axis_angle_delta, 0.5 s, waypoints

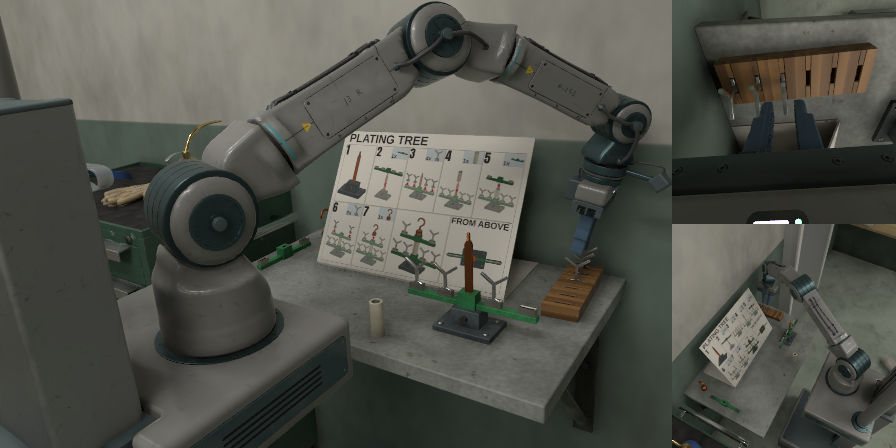R 630 -285 92, -3 21 -98, -100 -5 2, 20. Base. Camera -352 -545 477, 73 60 -32, 61 -79 -8

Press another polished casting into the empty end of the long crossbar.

position: -0.1 0.0 -1.8; rotation: -0.37 -0.87 -0.32 0.3
base: 0.0 0.0 0.0
